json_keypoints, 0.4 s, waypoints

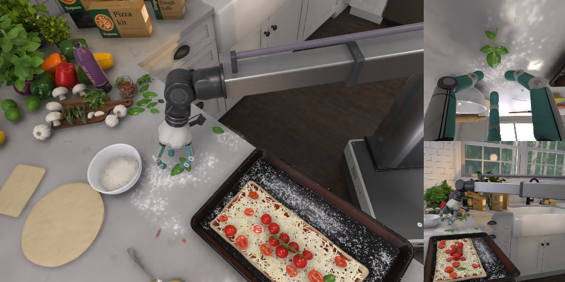R 176 -1034 65, 26 -29 -92, 95 22 20, 44, tips 0 -30 146, 26 15 146, -26 15 146. Camera 571 -828 765, -54 -11 -84, 1 99 -14
{"arm": {"points": [144.8, -999.1, 175.1, 145.1, -1041.3, 58.3, 206.4, -1027.0, 70.9], "thumb": [0.0, -30.4, 146.4], "index": [26.2, 14.7, 146.5], "middle": [-25.9, 14.7, 146.0]}}

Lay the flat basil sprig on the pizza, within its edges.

{"arm": {"points": [145.1, -999.4, 126.7, 144.9, -1041.5, 9.8, 206.5, -1027.2, 22.3], "index": [26.5, 14.8, 146.6], "middle": [-26.2, 14.8, 146.1]}}
